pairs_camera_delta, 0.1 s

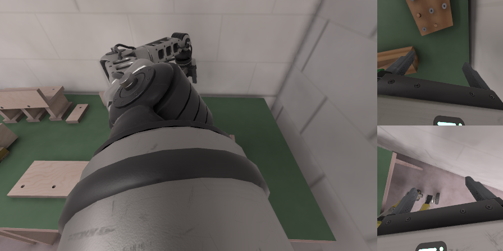R 336 370 -31, 33 52 79, 50 61 -61, 110. L -2 -178 758, 14 65 75, 51 -69 50, 110. Base. Head 80 45. Camera 544, 0 -71 -71

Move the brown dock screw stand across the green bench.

R: position x=+0 y=+0 z=+0 | L: position x=-37 y=+7 z=+20 rotation rx=-2.1 ry=-8.0 rz=-5.1 | base forward=+0 left=+0 turn_left=+0.0
